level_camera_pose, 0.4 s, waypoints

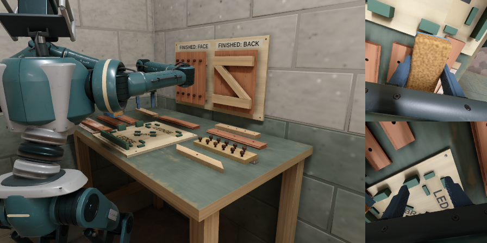R -197 248 1258, 0 100 0, 88 0 47, 66. L -350 260 1188, 0 100 1, -69 0 -73, 51. Base. Camera 361, 0 26 97, 100 1 0
R451562565500600500588500547066 L412565547500600501431500427051 B500500500

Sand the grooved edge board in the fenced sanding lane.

R450562564500600500588500547066 L412565547500600501431500427041 B503492369
